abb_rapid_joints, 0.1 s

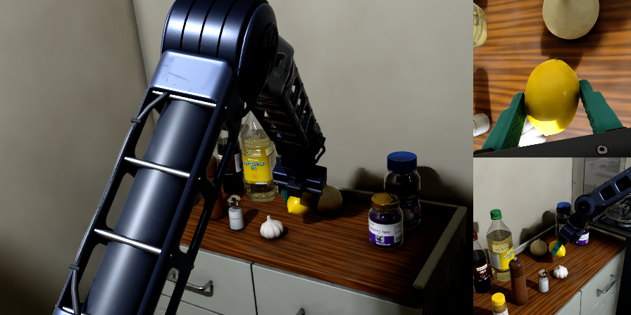R joints -41 39 19 92 0 24 -1, 621 659 76, 11 48 -87, 83 -53 -19, 57. Camera 320 -448 643, 14 92 -36, 98 -19 -11
MoveAbsJ [-41.0,38.6,18.9,91.6,-0.3,23.9,-1.4], vmax, fine, tool0;
g_MoveTo 57.4;

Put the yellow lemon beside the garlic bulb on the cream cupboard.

MoveAbsJ [-40.2,34.4,16.2,100.4,0.9,18.2,2.3], vmax, fine, tool0;
g_MoveTo 47.2;
